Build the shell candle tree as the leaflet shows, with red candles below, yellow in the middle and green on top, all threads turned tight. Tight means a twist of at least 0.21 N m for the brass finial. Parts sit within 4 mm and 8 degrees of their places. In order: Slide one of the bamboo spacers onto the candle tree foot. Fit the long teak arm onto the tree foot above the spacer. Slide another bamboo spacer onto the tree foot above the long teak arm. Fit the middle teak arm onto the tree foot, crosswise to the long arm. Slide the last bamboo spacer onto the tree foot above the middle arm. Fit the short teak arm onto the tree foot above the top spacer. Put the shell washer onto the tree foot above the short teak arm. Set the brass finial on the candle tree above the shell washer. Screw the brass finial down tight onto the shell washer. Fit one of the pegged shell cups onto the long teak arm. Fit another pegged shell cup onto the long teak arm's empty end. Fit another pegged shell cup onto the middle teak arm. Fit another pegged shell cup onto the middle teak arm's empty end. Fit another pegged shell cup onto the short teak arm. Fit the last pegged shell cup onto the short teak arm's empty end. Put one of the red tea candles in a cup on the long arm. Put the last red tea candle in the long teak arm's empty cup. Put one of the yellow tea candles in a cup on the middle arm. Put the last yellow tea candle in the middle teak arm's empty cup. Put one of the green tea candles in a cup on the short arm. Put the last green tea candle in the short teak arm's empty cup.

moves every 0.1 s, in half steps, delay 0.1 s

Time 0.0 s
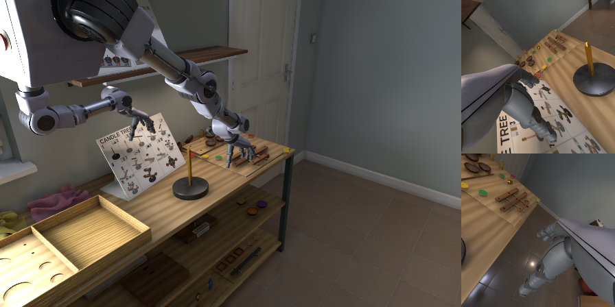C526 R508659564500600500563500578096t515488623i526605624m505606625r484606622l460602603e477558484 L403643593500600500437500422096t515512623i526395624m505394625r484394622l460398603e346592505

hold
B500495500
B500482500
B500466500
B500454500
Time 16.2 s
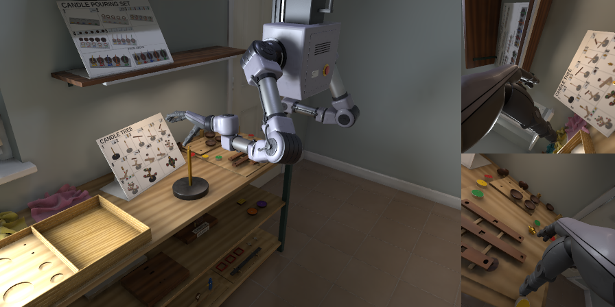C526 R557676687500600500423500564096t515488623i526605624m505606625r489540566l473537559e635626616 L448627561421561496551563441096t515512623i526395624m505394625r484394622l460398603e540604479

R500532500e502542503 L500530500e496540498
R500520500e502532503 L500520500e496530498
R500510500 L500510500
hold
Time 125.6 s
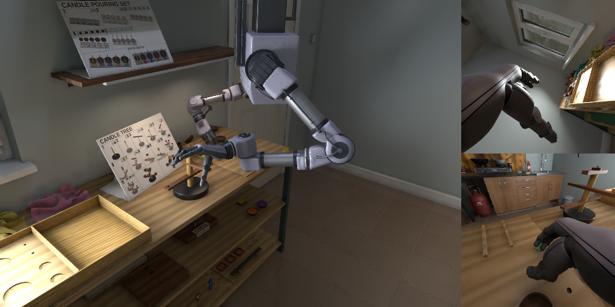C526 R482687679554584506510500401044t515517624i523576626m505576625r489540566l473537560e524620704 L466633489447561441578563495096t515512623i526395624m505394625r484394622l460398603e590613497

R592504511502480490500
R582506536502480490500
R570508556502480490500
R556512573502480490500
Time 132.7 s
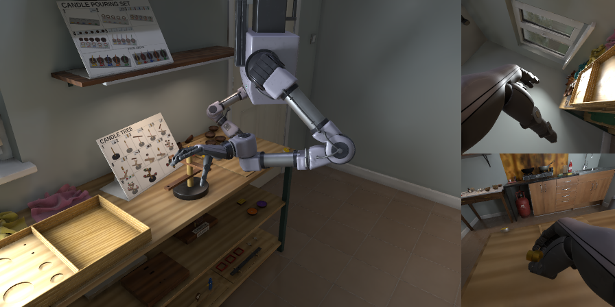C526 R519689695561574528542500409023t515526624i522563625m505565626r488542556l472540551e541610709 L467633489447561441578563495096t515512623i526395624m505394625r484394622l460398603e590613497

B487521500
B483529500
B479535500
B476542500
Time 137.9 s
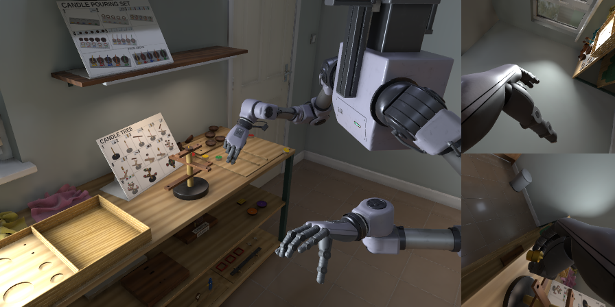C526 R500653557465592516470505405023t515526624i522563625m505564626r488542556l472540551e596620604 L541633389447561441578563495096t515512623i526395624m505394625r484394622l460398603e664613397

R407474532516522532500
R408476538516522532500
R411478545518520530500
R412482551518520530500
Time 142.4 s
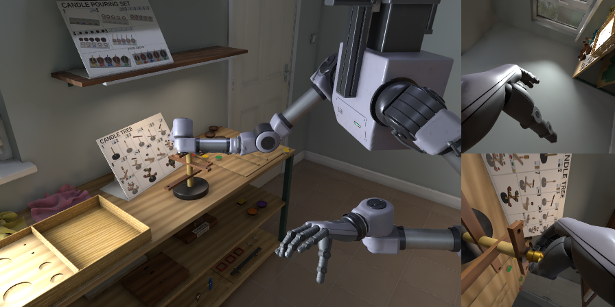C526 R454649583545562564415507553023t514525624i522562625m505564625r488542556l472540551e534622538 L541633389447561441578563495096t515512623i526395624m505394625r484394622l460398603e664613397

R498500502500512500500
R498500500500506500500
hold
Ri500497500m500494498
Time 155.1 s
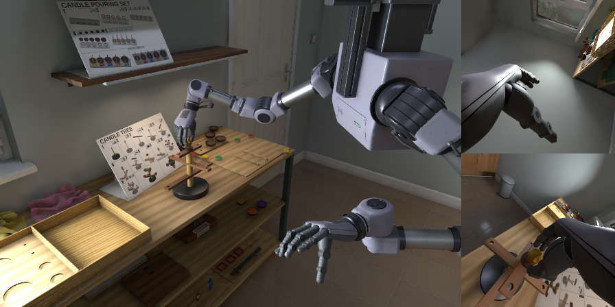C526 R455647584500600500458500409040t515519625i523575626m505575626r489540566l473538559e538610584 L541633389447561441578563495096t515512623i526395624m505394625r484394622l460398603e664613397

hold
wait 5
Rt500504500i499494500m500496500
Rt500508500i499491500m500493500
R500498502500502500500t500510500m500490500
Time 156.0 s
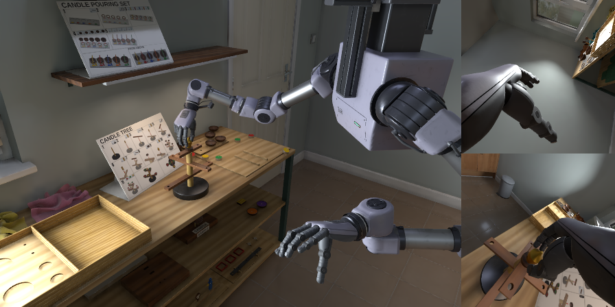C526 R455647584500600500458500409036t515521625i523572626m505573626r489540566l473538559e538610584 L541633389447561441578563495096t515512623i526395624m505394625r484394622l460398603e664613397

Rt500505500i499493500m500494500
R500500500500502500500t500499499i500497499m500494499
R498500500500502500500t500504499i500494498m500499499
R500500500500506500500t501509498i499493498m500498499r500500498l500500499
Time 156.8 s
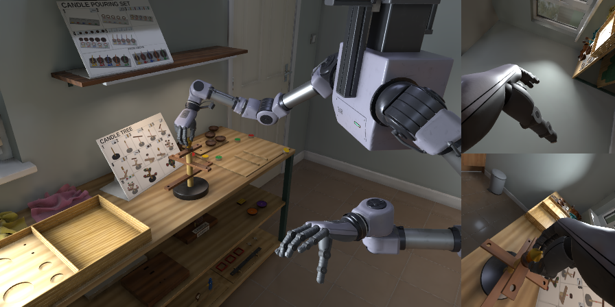C526 R455647584500600501446501416023t515527624i522566626m505564625r489540563l473538556e540612585 L541633389447561441578562495096t515512623i526395624m505394625r484394622l460398603e664613397

R500500500500584500500t502512497m500496499l500500498
R500500500500594502500r500500497l500500498
R498500500500594502500l500501498
R498500500500598500500
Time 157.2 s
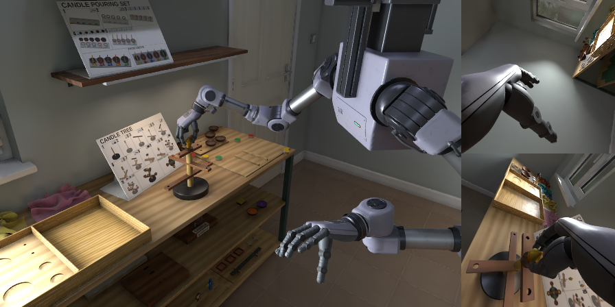C526 R455647584501600500407501462023t515527624i522566626m505564625r489540560l473538554e552620587 L541633389447561441578562495096t515512623i526395624m505394625r484394622l460398603e664613397

R498500500500598500500i499492498r500501498l500501498
R498500500502598500500
R498500500502596500500
R498500500502596500500t503513497m500497499r500501499l500501499
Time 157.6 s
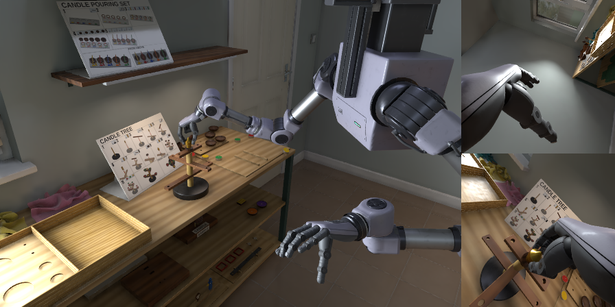C526 R455647584500600500406500533023t514526625i522565626m505563625r488541557l473539552e553629573 L541633389447561441578562495096t515512623i526395624m505394625r484394622l460398603e664613397

R498500500502598498500
R498500500502596498500
R496500499500596498500i499493498r500501499l500501499
R496500497500598498500
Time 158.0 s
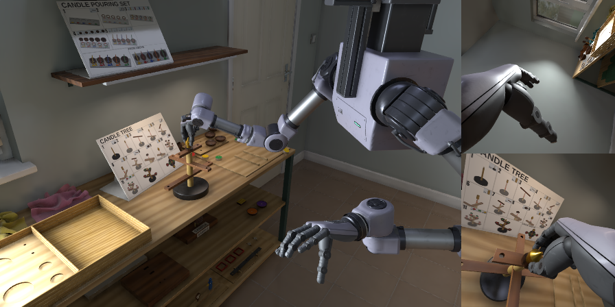C526 R455647585499600500451500587023t514526625i522565626m505563625r488542557l472540551e545629556 L541633389447561441578562495096t515512623i526395624m505394625r484394622l460398603e664613397

R496498499502592498500
R496498499502572498500
R496498499500550498500
R498498500500524498500
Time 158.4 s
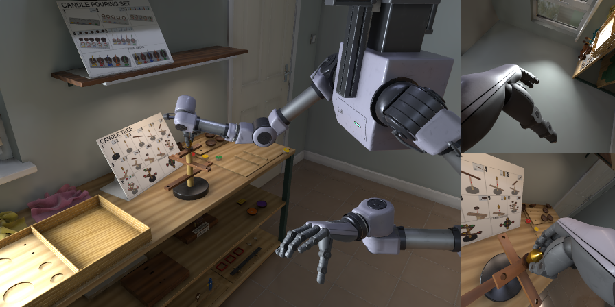C526 R455647584500600501509499600023t514526625i522565626m505564625r488543556l472540550e532620548 L541633389447561441578563495096t515512623i526395624m505394625r484394622l460398603e664613397

hold
Rt505514496i499494498
hold
Rt504510498i500495499m500497499
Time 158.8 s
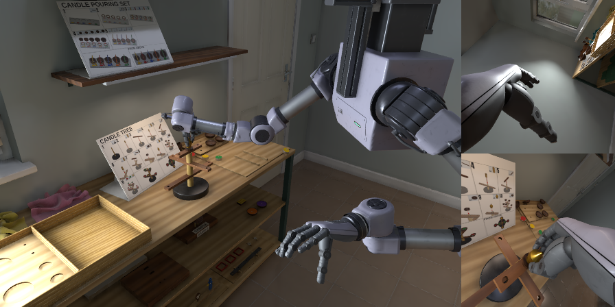C526 R455647584500600501516499599023t514526624i522565626m505564625r488543556l472540550e530618547 L541633389447561441578562495096t515512623i526395624m505394625r484394622l460398603e664613397

Rt501503500i500498500m500499500
R496498501498498500500t499499500i500499500m500501500
Rt499499500i500501500
R498500500498496500500m500501500
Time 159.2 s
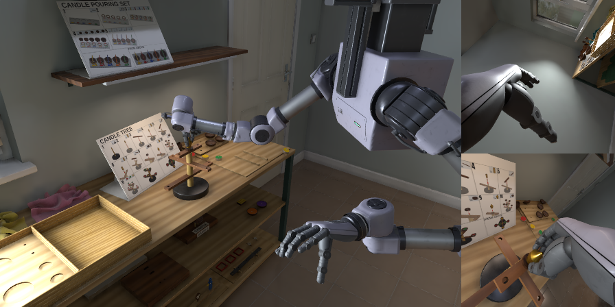C526 R455647584500600501515499599026t514524625i522565626m505565625r488543556l472540550e530618547 L541633389447561441578562495096t515512623i526395624m505394625r484394622l460398603e664613397

R500500498498494498500t500499500i500502500m500501500
R500502498500490498500t500497500i500503500m500503500
R500500500500478500500t500494500i501507500m500507500r500499503l500499502
R502500500498464500500t501495500i501508500m500508500r500499505l501498505
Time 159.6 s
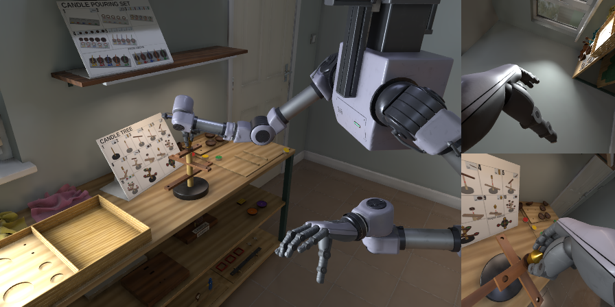C526 R454647584500600501509499600030t514523625i522568626m505568625r488543556l472540550e530618547 L541633389447561441578563495096t515512623i526395624m505394625r484394622l460398603e664613397

R502502500498438500500t501497500r500499505l501498506
R500502500500416500500i500502500m500502500r500499506l500498505
R500500500500404500500t501500500r500499505l500499504
R500500500500404500500r500499504l500500503
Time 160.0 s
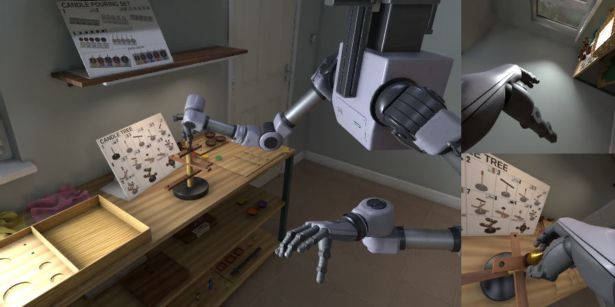C526 R454647584500600500459500591041t515519625i523575626m505574626r489541563l473538557e539626551 L541633389447561441578562495096t515512623i526395624m505394625r484394622l460398603e664613397

R500500500500404500500
R502500500498404500500
R500498500498404500500
R500498500498402500500
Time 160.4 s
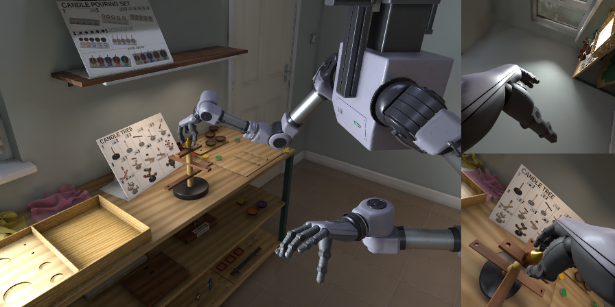C526 R455647584501600501410500543040t515519625i523574626m505574625r489540566l473538559e550631565 L541633389447561441578562495096t515512623i526395624m505394625r484394622l460398603e664613397

R500500500498400500500
R500500502496404501500
R500500502496404499500
R500498502496404499500
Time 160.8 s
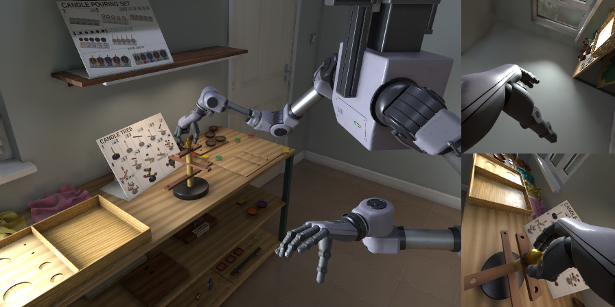C526 R455647584501600502404501472040t515519625i523574626m505574625r489540566l473538559e554625583 L541633389447561441578563495096t515512623i526395624m505394625r484394622l460398603e664613397

R498498500496404499500
R500498500498408500500
R500498500498428500500
R500498500498450500500
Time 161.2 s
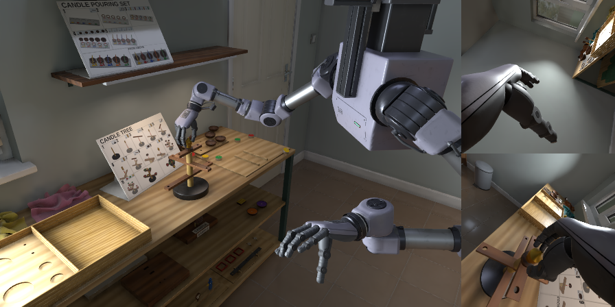C526 R455647584500600501444501417040t515519625i523574626m505574625r489540566l473538559e544615586 L541633389447561441578563495096t515512623i526395624m505394625r484394622l460398603e664613397

R500500498498474500500
hold
hold
hold
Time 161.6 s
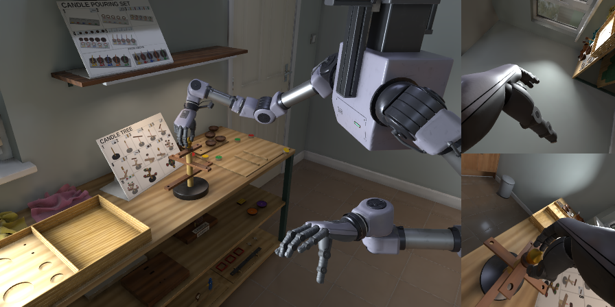C526 R455647584500600500458500409040t515519625i523574626m505574625r489540566l473538559e538610584 L541633389447561441578563495096t515512623i526395624m505394625r484394622l460398603e664613397

Rt500502500i500496500m500498500
Rt500506500i499492500m500494500
R500500500500502498500t500509500m500491500
Rt500511500i499492500m500495500
R500500500500502500500t500505500i499494500m500494500
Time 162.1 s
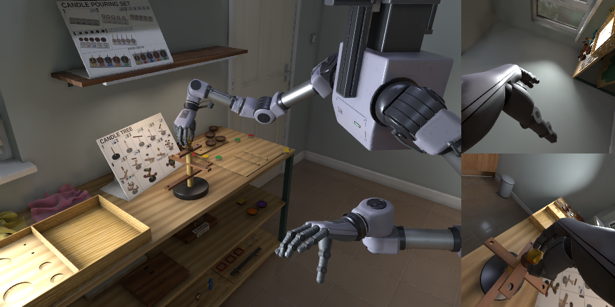C526 R455647584500600500457500409030t515524625i522568626m505569626r489540566l473538559e538610584 L541633389447561441578563495096t515512623i526395624m505394625r484394622l460398603e664613397

Rt500502499i500496499m500499499
R500500500500506500500t500506498i500495498m500497499r500500499l500500499
R500500502500510500500t501511497i499493497m500497498r500500497l500500497
R502500502500522500500t501513497m500496499
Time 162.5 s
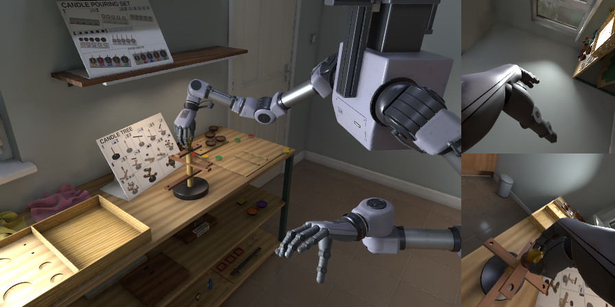C526 R455647584500600500455501411025t515525625i522566626m505565625r489540565l473538559e538611584 L541633389447561441578563495096t515512623i526395624m505394625r484394622l460398603e664613397

R500500500500536500500i499492498m500495499r500500497
R500500500502562500500r500500497l500500498
R500500500502582500500t502512497i499491498l500500498
R500500500500596502500t502511497i499492498m500497498r500500497l500500498
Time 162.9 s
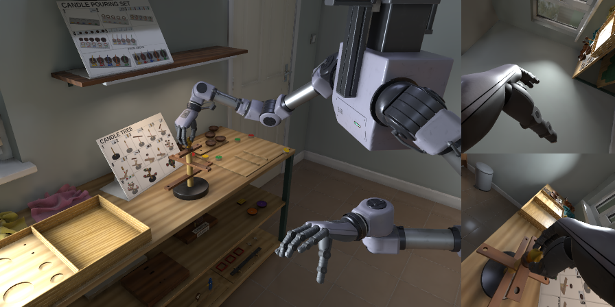C526 R455647584501600501432501426023t514527624i522566626m505564625r489540562l473538556e545615587 L541633389447561441578563495096t515512623i526395624m505394625r484394622l460398603e664613397

R500500500500596502500t502512497m500496498r500501497l500501498
R500500500500596502500l500501498
R498500500500596500500r500501498l500501498
R498500500502598500500t503512497r500501498l500501498
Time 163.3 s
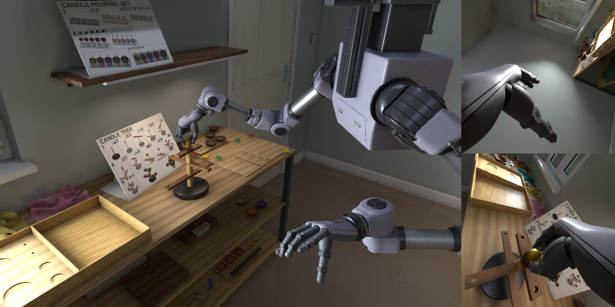C526 R455647584500600500401500488023t514527624i522565626m505564625r488541558l473539553e555625582 L541633389447561441578562495096t515512623i526395624m505394625r484394622l460398603e664613397

R498500500502598500500
R498500500502600500500
R498500498502598498500
R498500498500596498500
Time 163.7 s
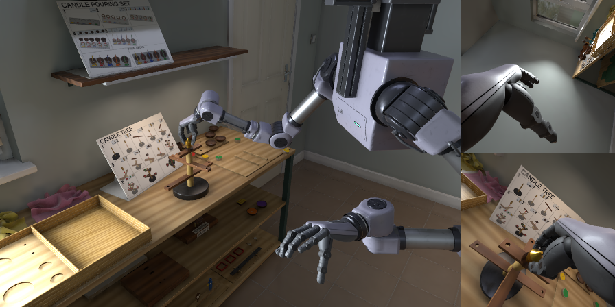C526 R455647585499600500418500558023t515526624i522565626m505563624r488542556l472540551e550631564 L541633389447561441578562495096t515512623i526395624m505394625r484394622l460398603e664613397

R496500497500596498500
R496498497502598498500
R496498497502592498500
R498498500500572498500
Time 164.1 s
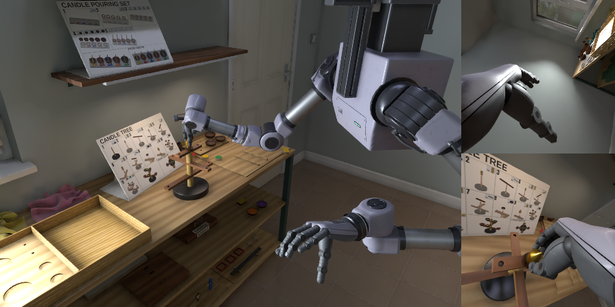C526 R455647584499600500476500597023t514526624i522565626m505563624r488542556l472540551e538625551 L541633389447561441578563495096t515512623i526395624m505394625r484394622l460398603e664613397

R498498500500548498500
R498498500500524498500
R496498499500508498500
hold
